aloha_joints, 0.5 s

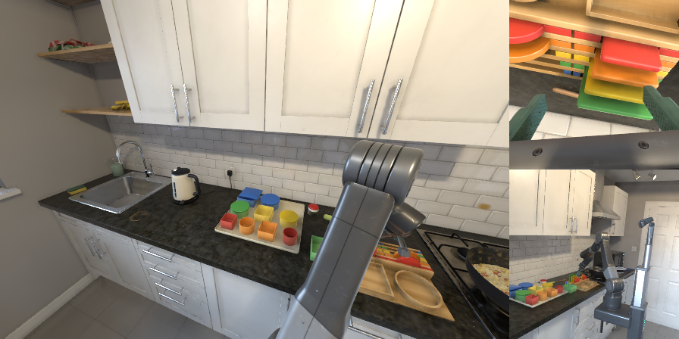R joints 32 38 79 21 36 123, 581 -337 140, 51 -7 -86, -15 97 -17, 110. Torso joints 524. Base. Camera -79 23 691, 88 25 -40, 27 -96 0
[0.551, 0.668, 1.380, 0.366, 0.621, 2.146, 1.00, 0.524, 0.000, 0.000, 0.000]

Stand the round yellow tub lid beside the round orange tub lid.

[0.178, 0.668, 1.390, -0.197, 0.832, 2.561, 1.00, 0.524, 0.000, 0.000, 0.000]
